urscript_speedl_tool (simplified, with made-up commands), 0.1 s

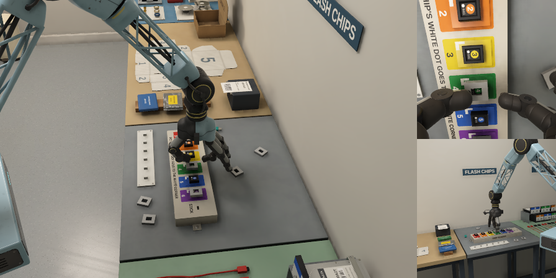R -28 834 936, -1 100 2, 100 1 2, 34, tips 0 -31 157, 30 99 174, 0 26 159, -30 100 174. Camera 899, 1 62 78, 100 -1 0

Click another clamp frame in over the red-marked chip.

speedl(in_tool([0.059, 0.203, 0.004, -0.04, -0.03, 1.60]), a=5)
rq_move(189)
set_thumb([0.000, 0.000, 0.000])
set_index([0.000, 0.040, -0.024])
set_middle([0.000, 0.013, 0.009])
set_ring([0.000, 0.038, -0.030])
